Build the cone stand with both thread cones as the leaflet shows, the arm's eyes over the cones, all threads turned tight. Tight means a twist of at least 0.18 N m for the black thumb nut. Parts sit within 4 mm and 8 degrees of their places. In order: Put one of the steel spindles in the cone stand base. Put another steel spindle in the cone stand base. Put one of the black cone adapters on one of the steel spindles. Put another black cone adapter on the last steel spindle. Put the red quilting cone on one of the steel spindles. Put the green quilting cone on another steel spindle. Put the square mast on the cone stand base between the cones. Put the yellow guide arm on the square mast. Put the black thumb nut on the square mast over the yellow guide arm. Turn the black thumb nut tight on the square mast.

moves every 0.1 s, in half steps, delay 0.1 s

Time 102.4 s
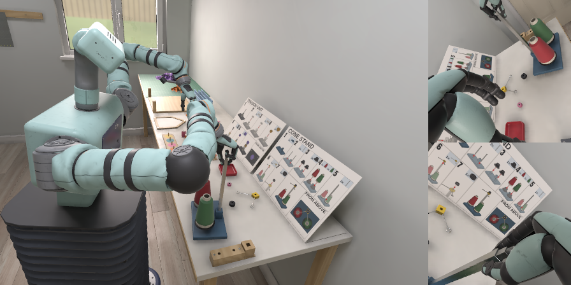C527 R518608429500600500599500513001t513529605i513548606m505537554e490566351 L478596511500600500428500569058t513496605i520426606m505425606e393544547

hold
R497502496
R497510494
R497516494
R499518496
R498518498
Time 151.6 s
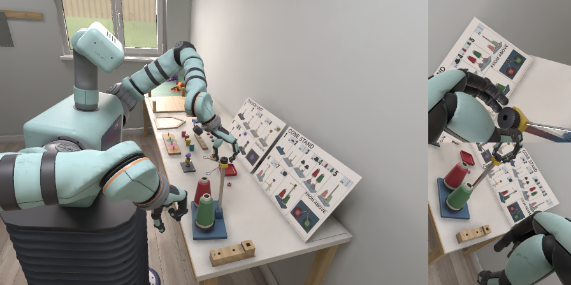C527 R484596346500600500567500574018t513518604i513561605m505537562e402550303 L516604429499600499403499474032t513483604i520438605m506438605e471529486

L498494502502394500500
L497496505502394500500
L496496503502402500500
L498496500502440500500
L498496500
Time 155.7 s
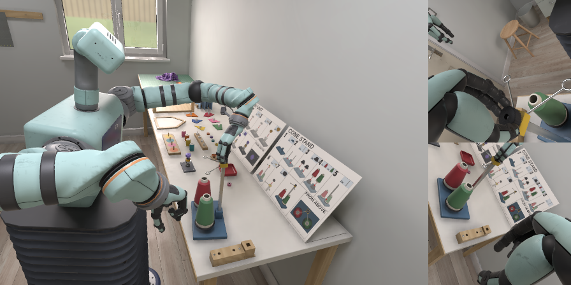C527 R484596346500600500567500574018t513518604i513561605m505537562e401550303 L516604429500600499546500589020t513477604i520444605m505445605e487571507

L496498501500498500500t499497499i500501500m500502500
L496498501500496500500t500500499i500499500m500501500
L498496502500494500500t500501500m500499500
L498496502500484500500t500501500i500498500m500498500
L496498503500448500500t500502500i500498500m500497500e484478537
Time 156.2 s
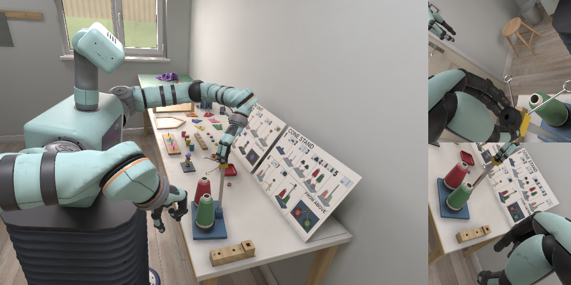C527 R484596346500600500567500574018t513518604i513561605m505537562e401550303 L516604429500600500539500592023t513478604i520442605m505444606e486571508

L496498503500412500500t500503500i500497500m500497500
L496496503500398498500t500504500i500496500m500495500
L496496503498396498500i500497500
L496496501498396498500t500503500
L498496500498396500500
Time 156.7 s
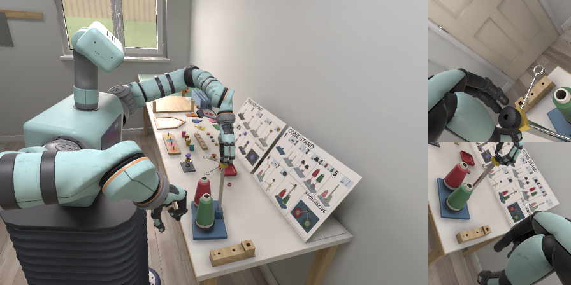C527 R484596346500600500567500574018t513518604i513561605m505537562e401550303 L516604429500600501458499591031t513482604i520438605m505438606e480559518

L498496500498396500500t500501500
L498496500500396498500
L498494500500396498500
L498494500500394498500
L498496500502394498500
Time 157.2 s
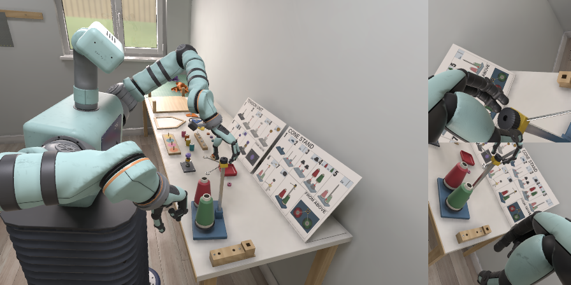C527 R484596346500600500567500574018t513518604i513561605m505537562e402550303 L516604429499600499401499514033t513483604i520438605m505438606e474537504

L498496502504394497500
L498496502502394500500
L498494502502396500500
L498494502502396500500
L498496500502402498500
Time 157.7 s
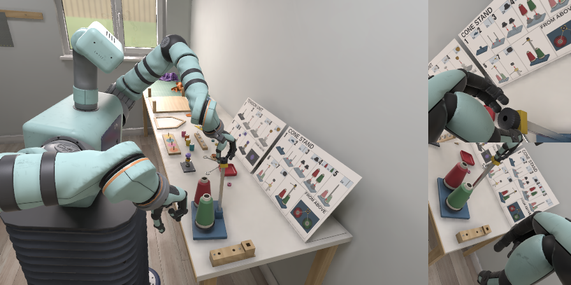C527 R484596346500600500567500574018t513518604i513561605m505537562e402550303 L516604429500600499444499417033t513483604i520438605m505438606e466527467

L496496499502440498500
hold
L496496503500498500500
hold
Lt500497500i500502500m500504499
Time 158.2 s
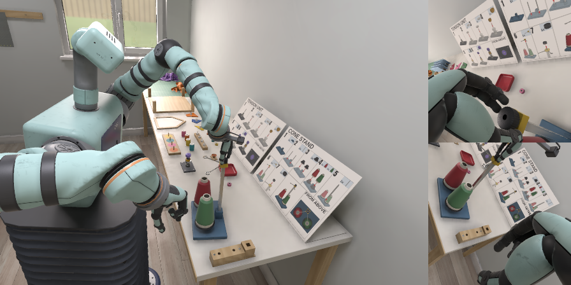C527 R484596346500600500567500574018t513518604i513561605m505537562e402550303 L516604429500600500468500405033t513483604i520438605m505438606e465529459

L499498504t500495500i500504500m500506499
L499498506t500495500i500504500m500505500
L497498507500502500500t500496500i500504500m500504500
L497498505500504500500t500501500i499500500m501500500
L496496503500504500500t500496499i499501500m500502499
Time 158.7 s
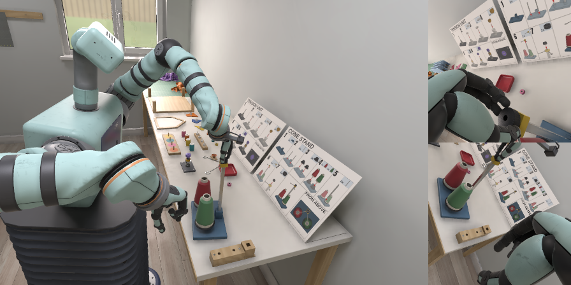C527 R484596346500600500567500574018t513518604i513561605m505537562e402550303 L516604429500600500466500406023t513479604i520443605m505444605e465529460

L496496501500512500500t501493499i499502500m500503499
L498498502500548500500t500495499i500502500m500502500
L498498502500586500500m500503500
L496498503500602500500t499496499i500502499m500503499
L497498505500606500500t499495499i500503499m500504498
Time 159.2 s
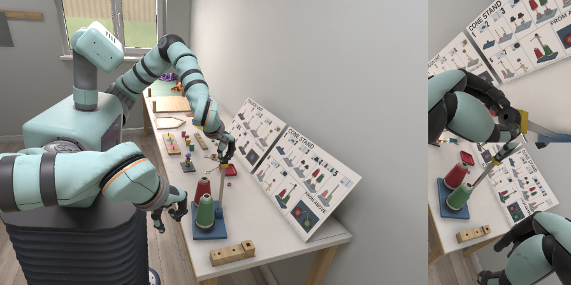C527 R484596346500600501567500574018t513518604i513561605m505537562e402550303 L516604429500600501421501439020t514477604i520443605m505444605e467526475

L496498503498606500500t499494498
L498498502498604500500t499493498i500503499
L498498502498604500500t499492498i499504499m500505499
L498498502500604500500t499492498
L496498503500606500500
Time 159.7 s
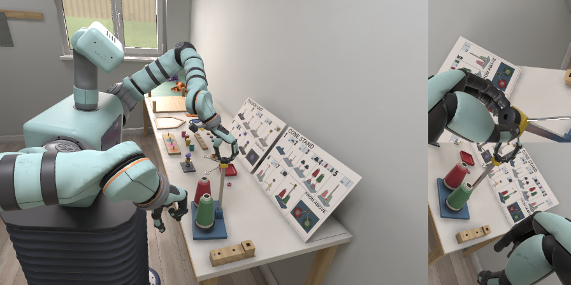C527 R484596346500600501567500574018t513518604i513561605m505537562e402550303 L516604429500600501403500525020t514476604i520444605m505445605e473534501

L499498504498606500500t499491498
L501498504498604500500
L500498502498604502500
L500498502498606502500
L498498502498606502500
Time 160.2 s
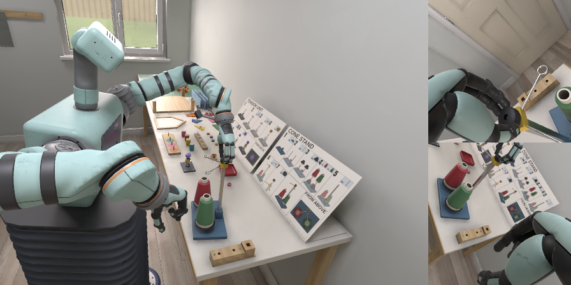C527 R484596346500600500567500574018t513518604i513561605m505537562e402550303 L516604429501600501479499598019t514476604i519444605m505445605e480560517

L496498501498606502500
L496498499498598500500
L496498501498562500500t498492498m500505498
L496498501500522502500
Lt498493498i500503500m500504498
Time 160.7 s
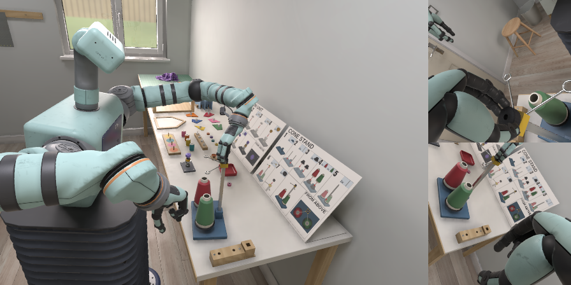C527 R484596346500600500567500574018t513518604i513561605m505537562e401550303 L516604429500600500546500589019t513476604i519444605m505445605e486570507

hold
hold
hold
Lt499497499i500501499m500502499
L498496502500498500500t501500500i500499500m500500501
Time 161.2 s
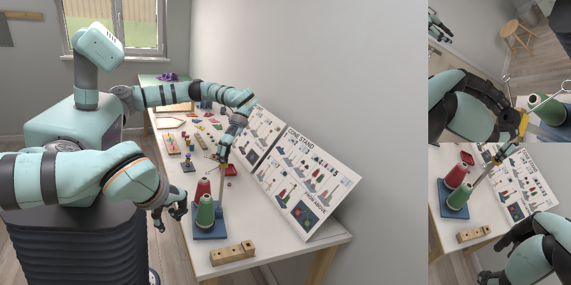C527 R484596346500600500567500574018t513518604i513561605m505537562e401550303 L516604429500600500546500589020t513477604i520444605m505444605e487570507

L496496503500492500500t500501500m500499500
L496498503500482500500t500501500i500498500m500498500
L498498502500450500500t500502500i500498500m500498499
L498498502500418500500t500503500i500497500m500497500
L496496503498406498500t500504500i500497500m500497500
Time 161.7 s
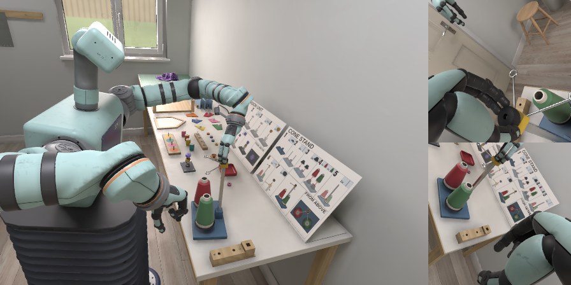C527 R484596346500600500567500574018t513518604i513561605m505537562e401550303 L516605429500600501509499600026t513479604i520441605m505441605e483567514

L496494503498402498500i500497500m500497500
L496494501498402498500
L496496499498402498500t500502500
L496496499498402500500
L498494500500402500500
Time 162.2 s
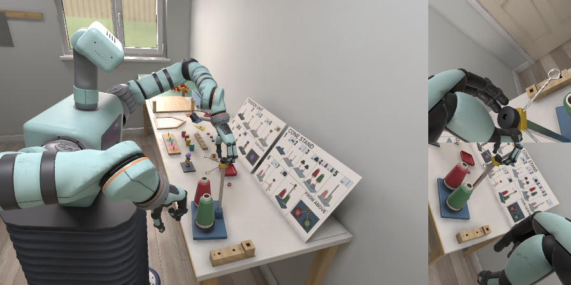C527 R484596346500600500567500574018t513518604i513561605m505537562e402550303 L516605429499600500425500566032t513483604i520438605m505439605e476547514

L500496500500402498500
L498496500500402498500
L498494502502402498500
L498494502502400498500
L498496500502400498500
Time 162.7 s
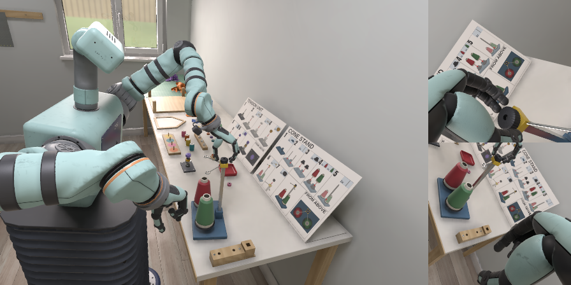C527 R484596346500600500567500574018t513518604i513561605m505537562e402550303 L516604429500600499403499477032t513483604i520438605m505438605e472530490

L498496500502408500500
L498494502502444500500
L496494503502480498500
hold
hold
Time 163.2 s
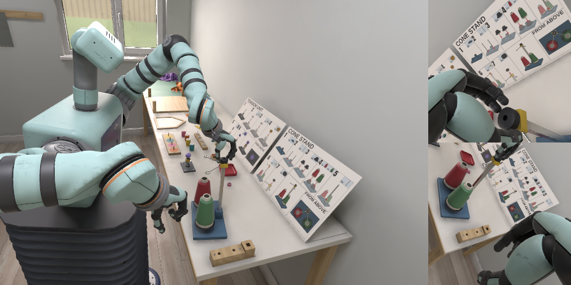C527 R484596346500600500567500574018t513518604i513561605m505537562e402550303 L516604429501600500422500437033t513483604i520438605m505438605e468527475

hold
hold
L500498500500502500500t500495500i500504500m500504500
L500498500
L498498502500502500500i500504500m500504500
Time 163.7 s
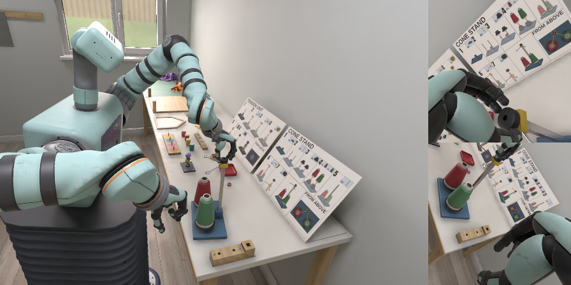C527 R484596346500600500567500574018t513518604i513561605m505537562e402550303 L516604429501600500421500438028t513481604i520440605m505440605e468527475

L496496503500502500500t500497500i500504500m500504500
L496496503500504500500t500499500i500501500m500500501
L498498502500512500500t500495499i500502499m500502499
L498498502500542500500
L498498502500574500500i500501500m500502499
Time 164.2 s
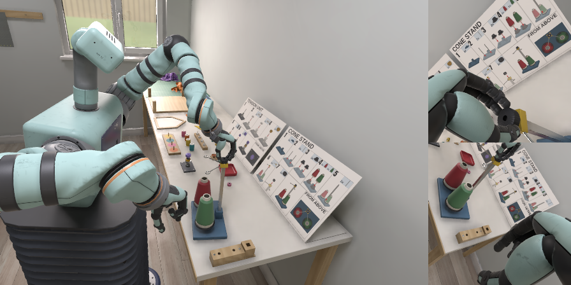C527 R484596346500600500567500574018t513518604i513561605m505537562e402550303 L516604429500600500416500446021t513478604i520444605m505443605e468527477

L497498505498588500500i500502500
L497496505498592500500t499495499m500503499
L498496502500592500500t499494499i499503499m500504499
L498498500500592500500t499493498i499503499
L498498500498592500500t499492498i499504499m500505499
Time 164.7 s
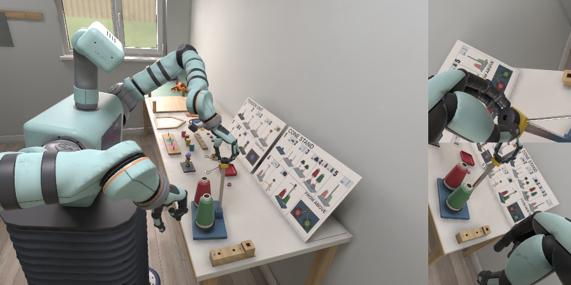C527 R484596346500600500567500574018t513518604i513561605m505537562e402550303 L516604429500600501407500536020t513477604i520444605m505443605e475540507

L498498502498590500500
L499498504498590500500i500504499
L499498504498590500500
L498498502500592500500
L498498500498586500500
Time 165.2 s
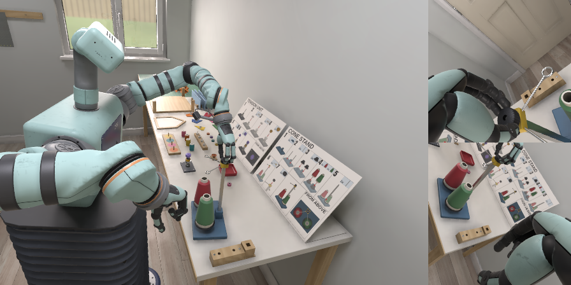C527 R484596346500600500567500574018t513518604i513561605m505537562e402550303 L516604429501600501459500591019t513476604i520445605m505444605e478555518

L498496498498554502500
hold
R496496501
hold
hold
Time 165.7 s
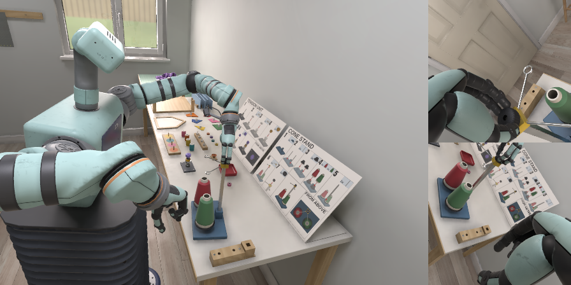C527 R484596346500600500567500574018t513518604i513561605m505537562e401550303 L516604429500600500491500600019t513476604i520445605m505444605e482564516

L498498502498500500500
Lt500496499i500502500m500502499
L498496502500498500500t500501500i500500501m500500501
L496496503500494500500i500499500m500499500
L496498503500490500500t500501500i500498500m500498500
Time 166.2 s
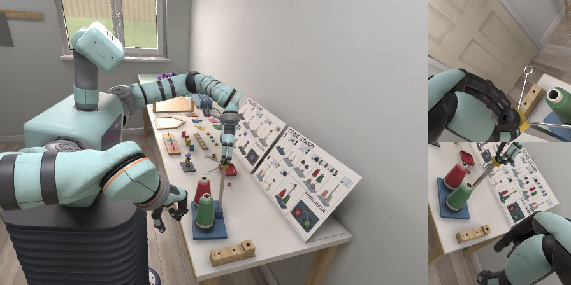C527 R484596346500600500567500574018t513518604i513561605m505537562e402550303 L516604429500600500489500599021t513478604i520444605m505443606e482564516

L498498502500468500500t500502500i500497499m500498499
L498498502500430500500t500503500i500497500m500497500
L496496503500406498500t500503500i500497500m500496500
L494496503500400498500t500503500m500497500
L496496501500400500500t500503500i500498500
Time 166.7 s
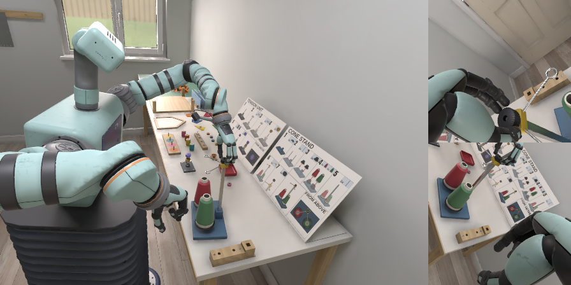C527 R484596346500600500567500574018t513518604i513561605m505537562e401550303 L516605429500600500430500571029t513481604i520440605m505438605e477549515

L498496500500398500500i500498500e484422426
L500496502500398498500
L500496502502396498500
L498494502502396500500
L496494503502398498500
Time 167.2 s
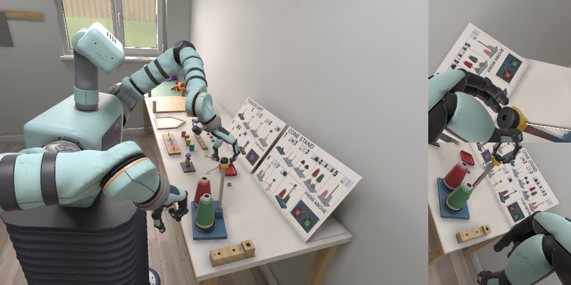C527 R484596346500600500567500574018t513518604i513561605m505537562e402550303 L516605429499600499402499481032t513483604i520438605m505438605e471530490

L496496503502398498500
L496496503502396500500
L496496501502420500500
L498496500502464500500
hold
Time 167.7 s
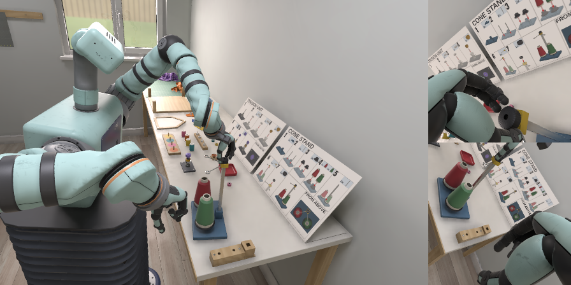C527 R484596345500600500567500574018t513518604i513561605m505537562e402550303 L516604429501600500442500419032t513483604i520438605m505438605e466527467

hold
hold
L496498501
hold
L496498501
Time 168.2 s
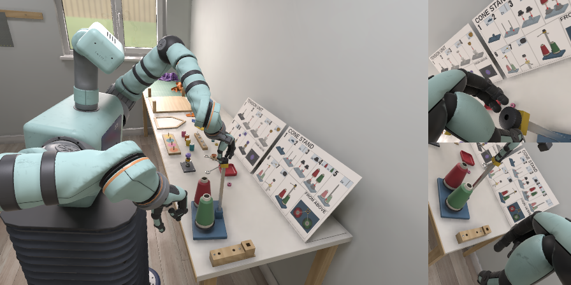C527 R484596346500600500567500574018t513518604i513561605m505537562e402550303 L516604429500600500442500419032t513483604i520438605m505438605e466527467

L496498501
hold
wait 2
L500496502t500498500i500502500m500502500
L501496504t500496500i500504500m500505500
L501498504500502500500
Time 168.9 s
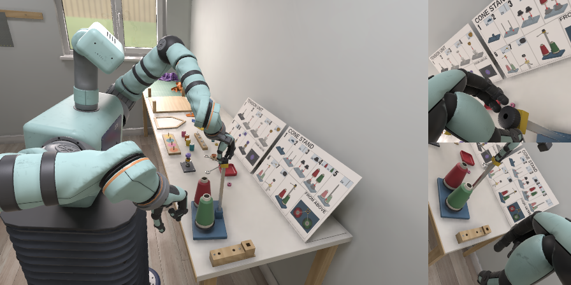C527 R484596346500600500567500574018t513518604i513561605m505537562e402550303 L516604429500600500442500419031t513482604i520439605m505439605e466527467

Lt499497500i500504500m500505500
L496496503500504500500t499497500i500504500
L496496503500512500500
L498498502500546500500t500499500i500499500
L498498502500582500500t500496499i499501500m500503499
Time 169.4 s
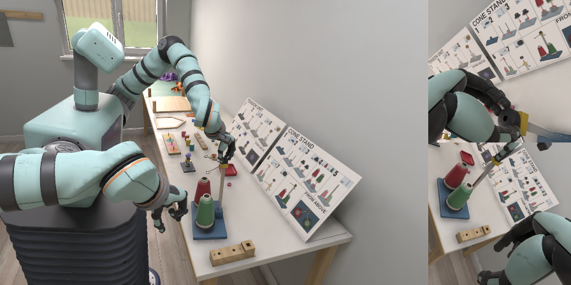C527 R484596346500600500567500574018t513518604i513561605m505537562e402550303 L516604429500600500438500422022t513479604i520444605m505444605e466527468

L497496505500596500500t501491498i499503499m500504498
L497498505498598500500i499505499
L498498502498598500500t500491498i499506499m500505499
L498496500500600500500
L498496500500600500500m500504499
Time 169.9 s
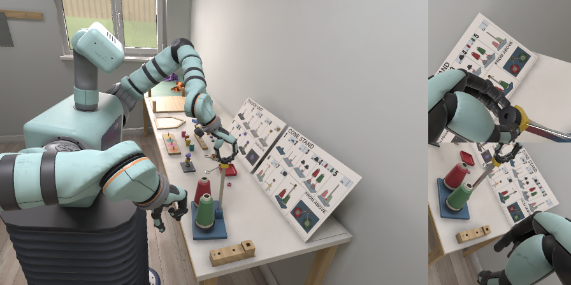C527 R484596346500600500567500574018t513518604i513561605m505537562e402550303 L516604429500600501400500507019t514477604i520444605m505446605e474535501

L498498502498598500500t499491498
L499498504498598500500
L499498504498598500500
L498498502498598500500
L498498502498600500500
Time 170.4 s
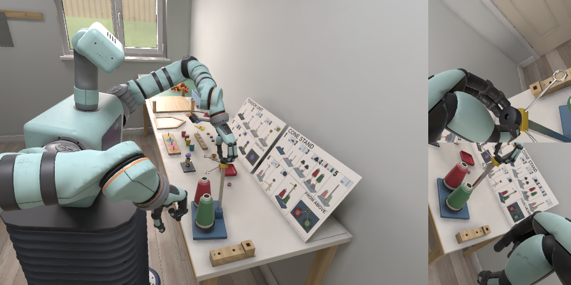C527 R484596346500600500567500574018t513518604i513561605m505537562e401550303 L516604429501600501440500580019t513477604i519444605m505446605e477551516

L500498502498600502500
L498498500498592502500
L496496499498558500500
Lt499492498i500505499m500503499
L496496501500504502500
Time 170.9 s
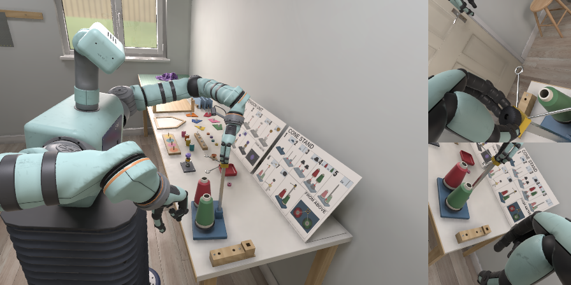C527 R485596346500600500567500574018t513518604i513561605m505537562e401550303 L517604429501600500517500599019t513477604i519444605m505446605e484568513

hold
L496498503500500500500i500504499
Lt499493499
Lt499494499m500503499
Li499503499m500502499
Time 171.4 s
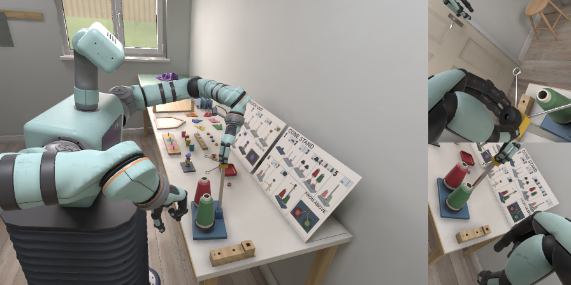C527 R484596346500600500567500574018t513518604i513561605m505537562e401550303 L516604429500600500519500598020t512477604i521445605m505446605e484568513

Lt500495498
L499496504t500496499i499502499
Lt500495499
Lt500492498i499504499m500503499
Lt500491498m500504499
Lt501490498i500506499m500505499
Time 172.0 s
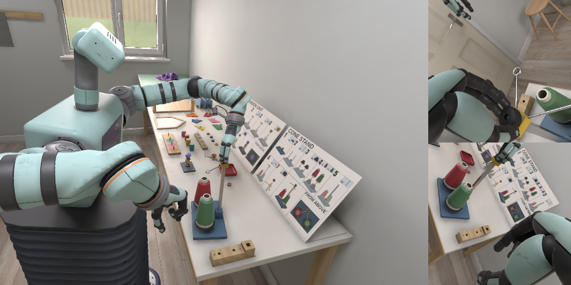C527 R484596346500600500567500574018t513518604i513561605m505537562e401550303 L517604429500600500519500598019t513477604i521445605m505446605e484568513

hold
Lt500495499i500503499m500502499
L496496503500498500500t499500500i499500500m500499500
L496496503500494500500t500501500i499498500
L498498502500490500500t500502500i499498500m500498500
L498498502500470500500t500502500i500497500m500498500
L496496503500434500500t500503500i500497500m500497500e478458528
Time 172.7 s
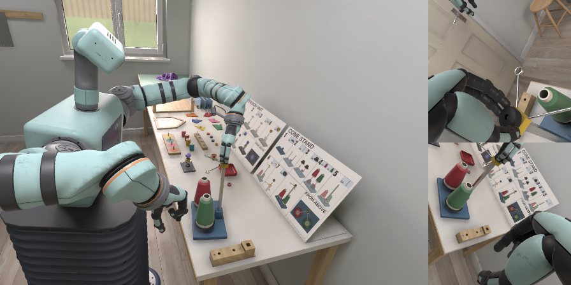C527 R484596346500600500567500574018t513518604i513561605m505537562e401550303 L517605429500600500511500599023t512479604i520443605m505444606e484568513

L496496501500412498500m500496500
L494496501500406498500i500498500m500496500
L496494501498426500500
L498494500498466498500
hold
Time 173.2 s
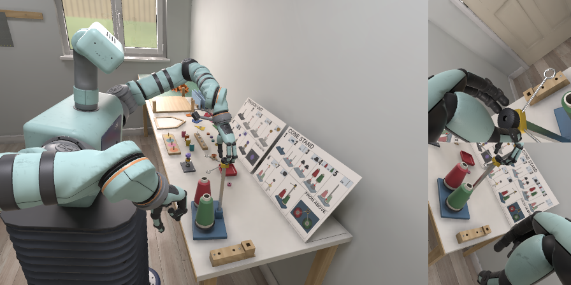C527 R484596346500600500567500574018t513518604i513561605m505537562e402550303 L516604429500600500443500582030t512482604i520439605m505439606e477551517

hold
L499498504500500500500
Lt501494500i500505500m500506500
L496498503
L496498503i500506500m500506500
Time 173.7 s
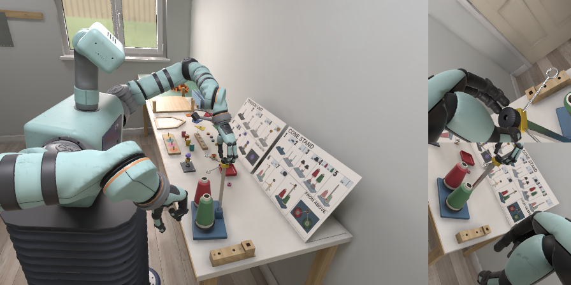C527 R484596346500600500567500574018t513518604i513561605m505537562e402550303 L516604429501600500443500582023t513478604i520443606m505443606e477551517

Lt500501500i500506500m500501500
Lt501487496i499507498m500507497
Lt503471489i498512496m499513494
L498498502500502500500t504466485i498514494m499515493
Lt503473490i498511496m500513495
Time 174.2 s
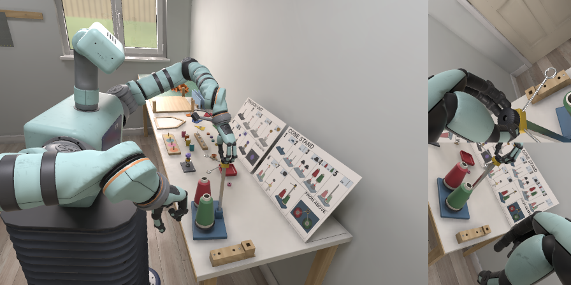C527 R484596346500600500567500574018t513518604i513561605m505537562e402550303 L516605429501600500443500582018t513476604i520446605m505445605e477551517

L496498503500512500500t502475490m500513494
L496498503500530500500t502476490
L498498502500542500500t501477491i499510497m500512495
L498498502500546500500t501478491m501511495
L498498502498546500500t500479492
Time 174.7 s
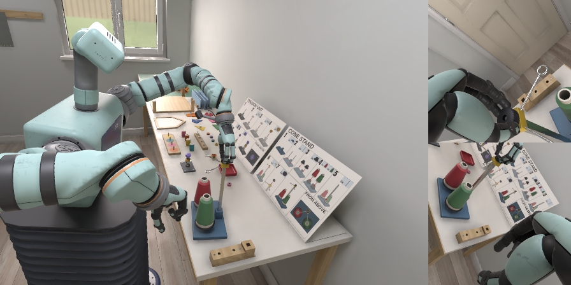C527 R484596346500600500567500574018t513518604i513561605m505537562e402550303 L516605429501600500465500594018t514475604i520446605m505445605e479556518

L498498502500546500500i498510497m500511496
L498496502500548500500t500480493i498509497
L496498501500546500500t500477491i498511496m499512495
L496498501500536500500t499480493i499509497m500511496e511516482
Lt499479492i499510497m500511495
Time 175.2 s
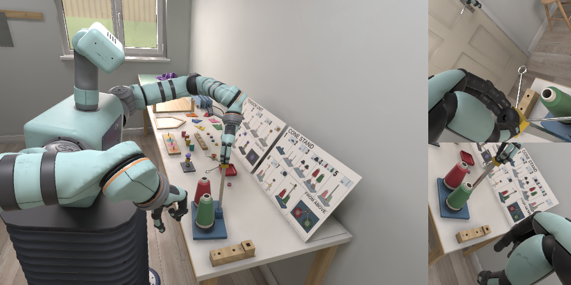C527 R484596346500600500567500574018t513518604i513561605m505537562e401550303 L516605429500600500511500599018t514475604i520445605m505445605e483566514

Lt499480493i499509497m500511496
Lt500478492i498510497
Lt500475490i498512496m499513495
Lt501474489m499514494
Lt501486496i499506498m500507497
Lt501500500i500499500m501500500
Lt501501500m501499500
